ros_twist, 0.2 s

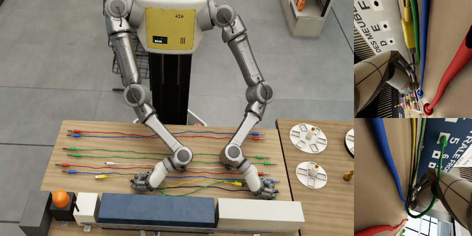R 695 -113 10, -20 -87 -46, 97 -23 1, 13, tips 15 29 135, 16 70 136, 7 47 80, -11 44 71. L 711 455 10, -2 89 -45, -100 -3 -1, 10, tips 15 -31 135, 16 -69 136, 7 -47 80, -11 -43 71. Base. Camera 1385 49 1246, -65 0 -76, -3 100 3

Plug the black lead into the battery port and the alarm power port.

right_twist: {linear: {x: 0.003, y: 0.004, z: 0.002}, angular: {x: -0.04, y: 0.02, z: -0.01}}
right_gripper: {position: 0.012}
right_thumb: {thumb_x: 0.000, thumb_y: 0.000, thumb_z: 0.000}
right_index: {index_x: 0.000, index_y: 0.000, index_z: 0.000}
right_middle: {middle_x: 0.000, middle_y: 0.000, middle_z: 0.000}
right_ring: {ring_x: 0.000, ring_y: 0.000, ring_z: 0.000}
left_twist: {linear: {x: -0.004, y: -0.006, z: -0.002}, angular: {x: 0.00, y: 0.00, z: 0.00}}
left_gripper: {position: 0.010}
left_thumb: {thumb_x: 0.000, thumb_y: 0.000, thumb_z: 0.000}
left_index: {index_x: 0.000, index_y: 0.000, index_z: 0.000}
left_middle: {middle_x: 0.000, middle_y: 0.000, middle_z: 0.000}
left_ring: {ring_x: 0.000, ring_y: 0.000, ring_z: 0.000}
cmd_vel: {linear: {x: 0.000, y: 0.000}, angular: {z: 0.00}}
